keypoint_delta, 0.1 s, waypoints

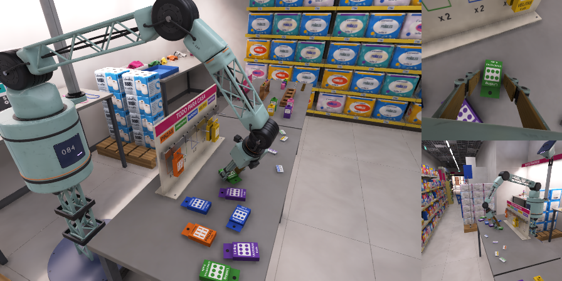R 87 692 897, -29 85 43, 84 0 55, 74. Base. Camera 1574, -1 50 87, 100 1 0

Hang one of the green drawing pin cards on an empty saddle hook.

R499501499519499514485497490
